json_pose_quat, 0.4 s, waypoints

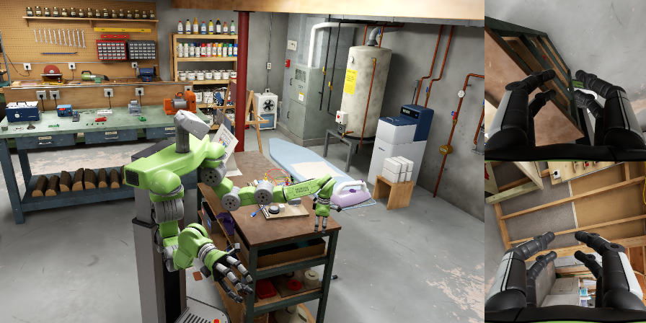R 579 -536 392, 90 -41 -11, 0 -24 97, 30, tips 18 -23 147, 18 23 147, -18 23 147, -18 -23 147. L 626 317 98, 0 -1 -100, 19 -98 1, 30, tips 19 23 147, 18 -23 147, -18 -23 146, -18 23 146. Base. Camera 866 -1233 1091, -37 84 -39, 91 42 4
{"right": {"position": [0.579, -0.536, 0.392], "rotation": [0.520, 0.666, 0.330, 0.421], "gripper": 0.030, "thumb": [0.018, -0.023, 0.147], "index": [0.018, 0.023, 0.147], "middle": [-0.018, 0.023, 0.147], "ring": [-0.018, -0.023, 0.147]}, "left": {"position": [0.626, 0.317, 0.098], "rotation": [0.004, 0.995, 0.096, 0.000], "gripper": 0.030, "thumb": [0.019, 0.023, 0.147], "index": [0.018, -0.023, 0.147], "middle": [-0.018, -0.023, 0.146], "ring": [-0.018, 0.023, 0.146]}, "base": [0.000, 0.000, 0.000]}

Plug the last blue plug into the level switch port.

{"right": {"position": [0.579, -0.536, 0.393]}, "left": {"position": [0.625, 0.317, 0.098], "thumb": [0.019, 0.023, 0.146], "ring": [-0.018, 0.023, 0.147]}, "base": [-0.010, -0.032, 0.106]}
